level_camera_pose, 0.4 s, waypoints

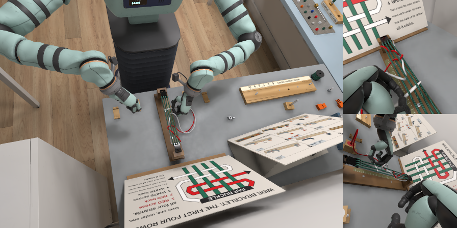R -69 665 303, 0 100 0, 86 0 -51, 6, tips 14 26 91, 15 53 92, 6 36 62. L 94 739 340, -51 84 17, -23 -33 92, 0, tips 15 -32 91, 16 -43 92, 5 -38 53. Base. Camera 1596, 11 91 39, 99 -12 0
R483666326500600500586500449006t500500500i500500500m500500500 L523685335449584517477467592000t500500500i500500500m500500500 B500500500

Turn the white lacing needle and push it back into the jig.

R482666326500600500586500449006t500499500 L522684335451585518477467591000t500502500i499498500
